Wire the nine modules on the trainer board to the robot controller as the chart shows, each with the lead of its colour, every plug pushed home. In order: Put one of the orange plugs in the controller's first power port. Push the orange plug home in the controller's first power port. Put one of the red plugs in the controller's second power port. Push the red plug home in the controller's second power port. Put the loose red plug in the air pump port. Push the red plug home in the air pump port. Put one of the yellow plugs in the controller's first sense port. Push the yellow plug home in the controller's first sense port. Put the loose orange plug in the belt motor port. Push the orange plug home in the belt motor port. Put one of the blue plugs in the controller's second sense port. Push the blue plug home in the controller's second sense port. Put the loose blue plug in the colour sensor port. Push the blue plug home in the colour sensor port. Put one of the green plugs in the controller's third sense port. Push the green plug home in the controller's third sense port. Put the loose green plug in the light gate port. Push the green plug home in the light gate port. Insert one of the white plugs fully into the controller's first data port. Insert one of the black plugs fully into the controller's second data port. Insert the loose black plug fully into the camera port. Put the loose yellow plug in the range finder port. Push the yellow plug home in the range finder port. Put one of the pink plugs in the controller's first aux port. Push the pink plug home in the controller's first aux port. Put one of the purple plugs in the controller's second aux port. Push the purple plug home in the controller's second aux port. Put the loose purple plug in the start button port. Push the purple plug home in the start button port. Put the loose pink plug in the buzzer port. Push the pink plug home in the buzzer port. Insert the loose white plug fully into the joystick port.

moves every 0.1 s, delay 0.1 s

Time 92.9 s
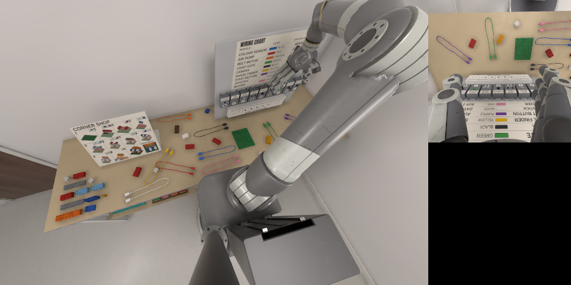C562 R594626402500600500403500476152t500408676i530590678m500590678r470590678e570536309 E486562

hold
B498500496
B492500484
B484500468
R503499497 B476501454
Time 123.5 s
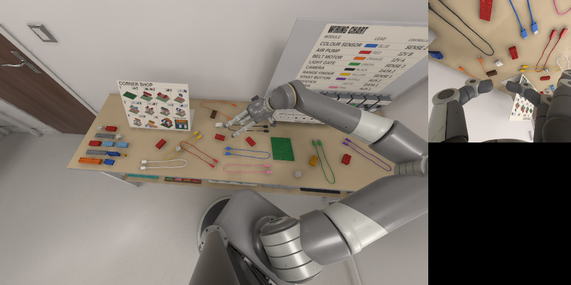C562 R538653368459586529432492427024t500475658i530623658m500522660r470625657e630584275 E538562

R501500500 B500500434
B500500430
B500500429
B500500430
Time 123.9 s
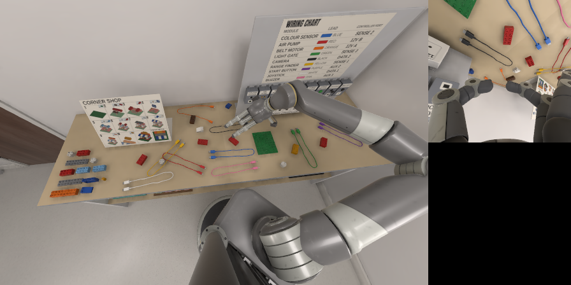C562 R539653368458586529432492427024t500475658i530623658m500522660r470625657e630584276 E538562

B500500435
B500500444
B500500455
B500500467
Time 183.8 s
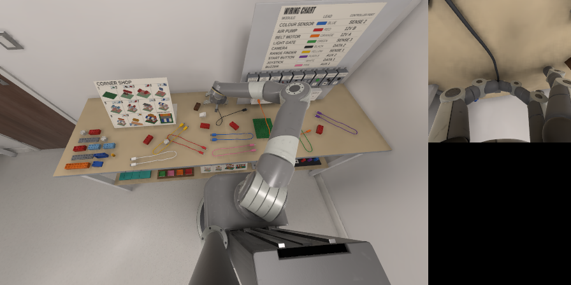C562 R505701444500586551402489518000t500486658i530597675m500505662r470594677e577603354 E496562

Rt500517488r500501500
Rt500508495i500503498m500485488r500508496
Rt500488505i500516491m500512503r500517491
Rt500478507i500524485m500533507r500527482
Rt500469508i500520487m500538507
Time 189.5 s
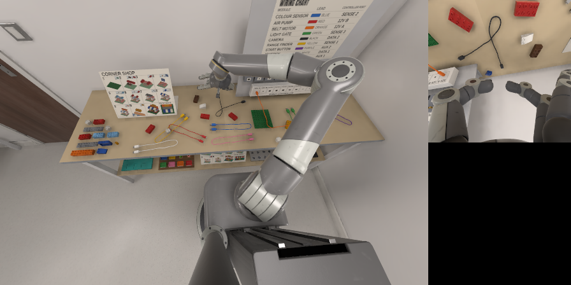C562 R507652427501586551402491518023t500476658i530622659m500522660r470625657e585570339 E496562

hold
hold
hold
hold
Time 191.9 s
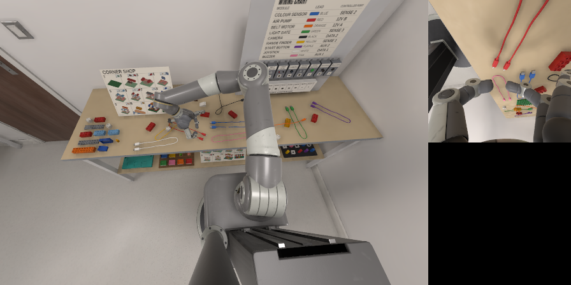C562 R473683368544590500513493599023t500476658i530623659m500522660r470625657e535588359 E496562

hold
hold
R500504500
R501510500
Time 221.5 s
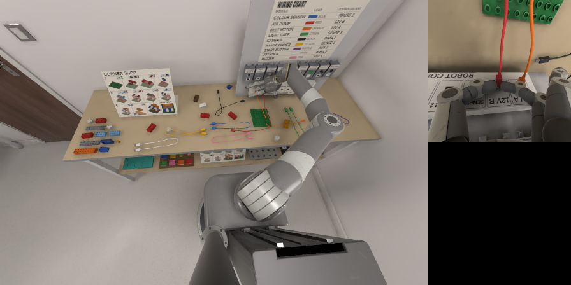C562 R588689457482590541402487485006t500483657i530612668m500512659r470626655e609620331 E496562

hold
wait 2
R499500502t500505498i500504497m500493497
Rt500501499i500502499m500498499
R499500501t500499500i500501500m500501500
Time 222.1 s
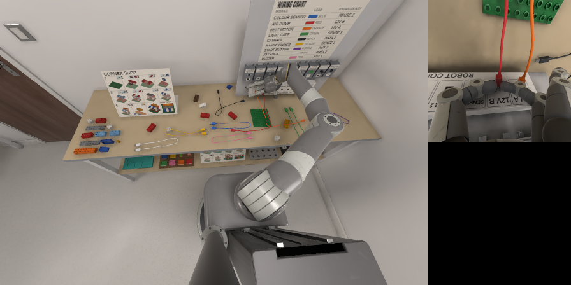C562 R588689457482590541402487485006t500483657i530612668m500512660r470626655e609620331 E496562

R500501499501500500500t500497500m500502500
R500501497504501501500t500496500m500504500
R501501494509502503500t500495500m500506500
R501503489517504506500t500497500i500507495m500506500r500499501
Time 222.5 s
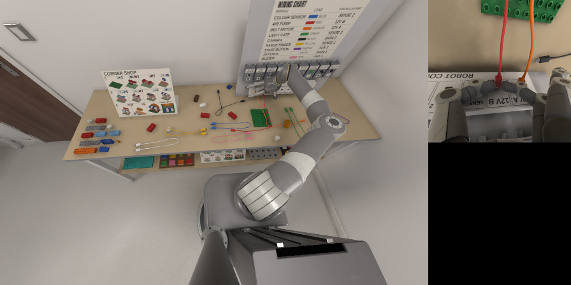C562 R588689456482587545402487485011t500480657i530612668m500514660r470626655e611621328 E496562

R502505485523506508500i500510492
R501506484522506508500t500500501i500510492e522549445
R499506488518505507500i500508493r500499501
R498504494511503504500
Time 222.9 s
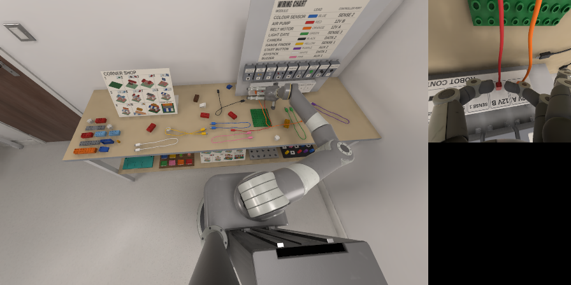C562 R589691451478568570403480489018t500477657i530620661m500519660r470625656e621636308 E496562

Ri500504496m500501500
Ri500505496
hold
Rt500504500m500497500
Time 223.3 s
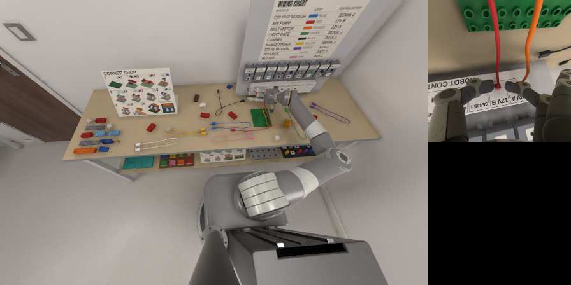C562 R588691450478563574403479489019t500478658i530623659m500520660r470625657e623643302 E496562

Rt500505500i500501499m500495500
Rt500505500
Rt500501499m500499499
R500500499501500500500t500505497i500496503m500491496r500497503
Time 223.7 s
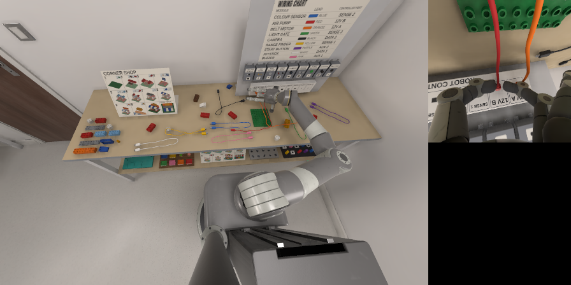C562 R588691450478563574403479489010t500482658i530625657m500516660r470625657e622643302 E496562

Rt500500499i500499500m500498499r500500501
Rt500505497i500496503m500491496r500496504
Rt500500501i500502498m500500501r500501499
Rt500504499i500498502m500494498r500497503
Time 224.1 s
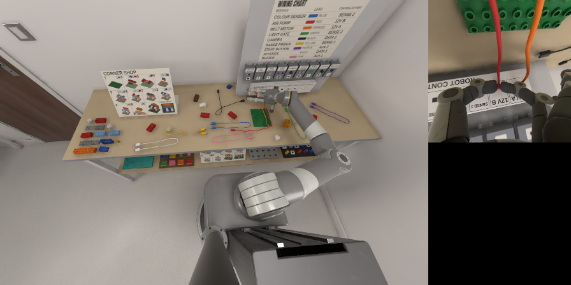C562 R588691450478563575403479489001t500485656i530621659m500509657r470623659e623643301 E496562

R500500501t500499502i500503498m500505504r500502498
Ri500503498m500506504r500502498
R499500503t500498502m500507504
R499499504t500498502m500503501
R499499504t500499501m500500499
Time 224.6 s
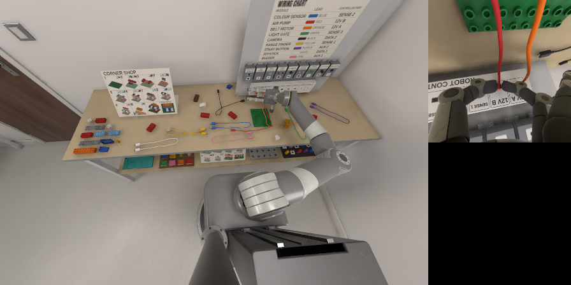C562 R588691451478563575403479489007t500484658i530625657m500514661r470624657e622643302 E496562

R500499504m500499499
R499499505
R499499506t500499501
R498500508
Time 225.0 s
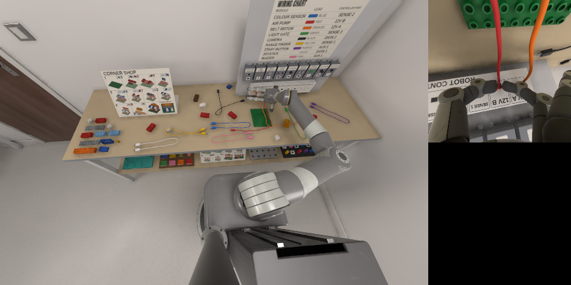C562 R588691452478563575403479489007t500484657i530625657m500515660r470625657e622643303 E496562

R497500510
R497500510500499500500
R497501509t500497504
R497501508
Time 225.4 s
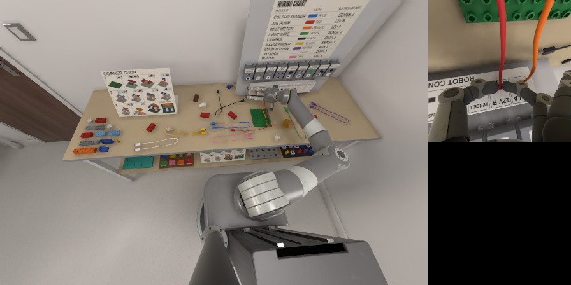C562 R589691454478563575403479489005t500486655i530625657m500515660r470625657e621642305 E496562

Rt500495507
R497500505t500495506
R497499501t500496503i500499501m500496498r500499501
R497500501t500497504i500499500m500499500r500501500e499502501
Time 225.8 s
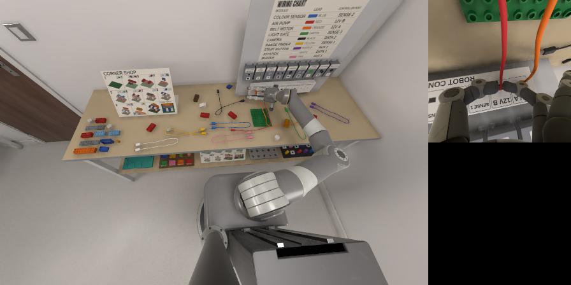C562 R589691454478563575403479489005t500486655i530625657m500515660r470625657e621642305 E496562

Rt500497503
Rt500498504i500502498
Rt500497504m500501500
Rt500493504m500505500
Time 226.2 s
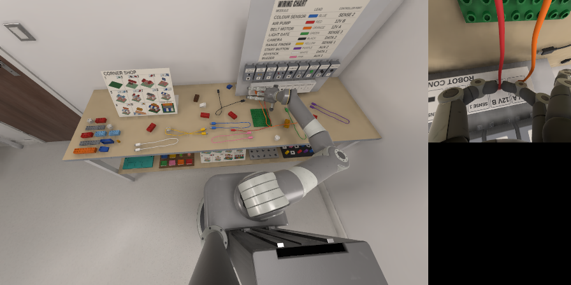C562 R588691453478563575403479489005t500485656i530620661m500513660r470625657e621643304 E496562

R498500501t500487504m500509500
R499497498t500485504
R501492490t500486504
R502485480t500496501
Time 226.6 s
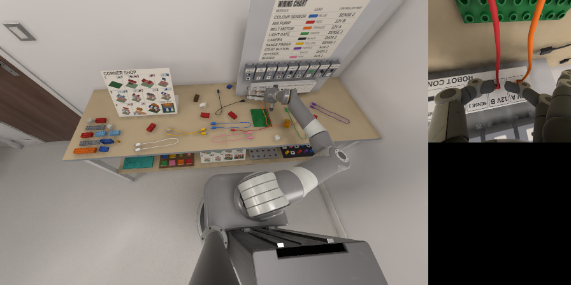C562 R588690452478563575403479489021t500477658i530623658m500521660r470624658e622642304 E496562

R503475469t500502499e513490472
R503468461t500505498e515487464
R503464456e515483459
R503461452e513479458
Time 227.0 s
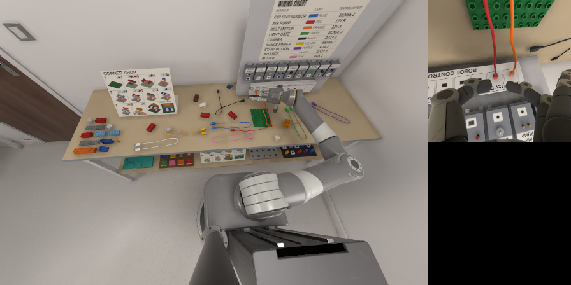C562 R589680440478562575403479489025t500474659i530623658m500522660r470624658e627638292 E496562

R503459452498500500500e511474459
R501458453495501500500e509468463
R497456454490503500500e506456474
R494454456485506499500
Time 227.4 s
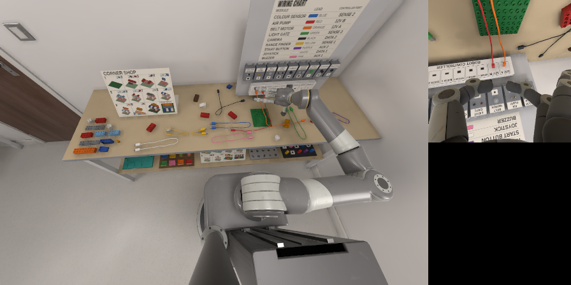C562 R590662419479564574403479491023t500476658i530623658m500522660r470624658e632627274 E496562

R492453460481508499500
R489453463477509500500e491426508
R487452463475510501500e485429513
R486451462474511503500e480432514
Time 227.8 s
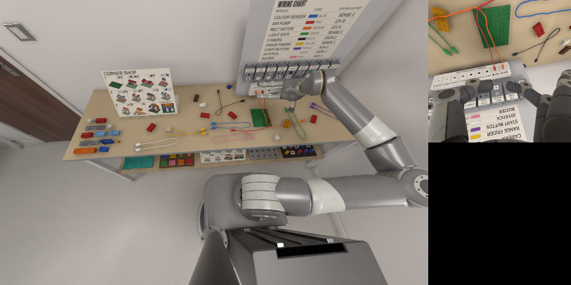C562 R588642401488582557402480508023t500476658i530623658m500522660r470624658e632599270 E496562

R486455466476515504500e479441512
R487463473481519505500
R488475482487523504500
R490486490492527503500
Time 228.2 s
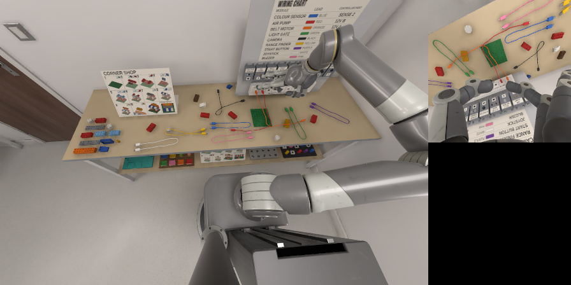C562 R583624385493595530409482536023t500476658i530623658m500522660r470624658e623574274 E496562

R491493495495531502500e489482508
R491497498497533500500e490485509
R491500500499533499500
R491500500499533500500
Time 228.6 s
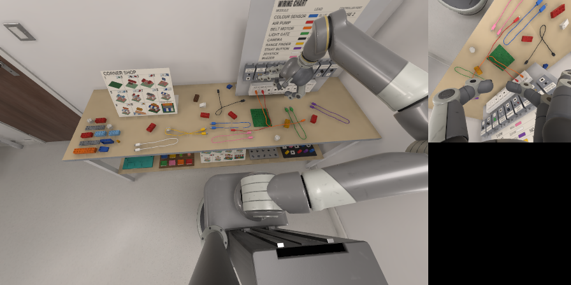C562 R579620382502597523435484574023t500476658i530623658m500522660r470624658e618565277 E496562

R492499499499533500500
R492500499499533500500e488486515
R492500500499533500500e488489517
R492500500499534500500e486488517
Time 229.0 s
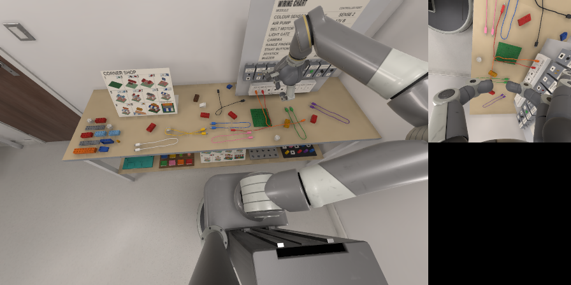C562 R575620382514597518480485597023t500476658i530623658m500522660r470624658e612558282 E496562

R492500499499534500500e486489517
R492499499500533500500e487490517
R492500500499533500500e487492517
R492500500499533500500e488494518
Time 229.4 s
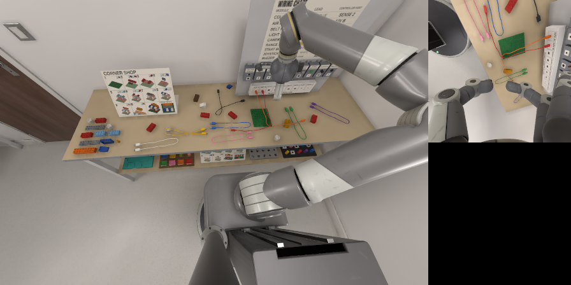C562 R572620381520598508532486594023t500476658i530623658m500522660r470624658e607553290 E496562

R492500500499533500500e490496516
R492500499499533500500e491498515
R492500499500533500500e493500514
R492500500500533501500
